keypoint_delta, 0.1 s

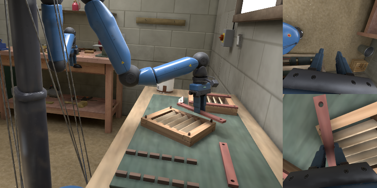R 289 359 967, 9 99 -11, -79 0 -61, 28. L -481 298 1631, -1 97 25, 19 -25 95, 37. Base. Camera 1388, 2 30 96, 100 -6 0

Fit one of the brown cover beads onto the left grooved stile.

R475504529478501488525501517 L500500500 B500500500
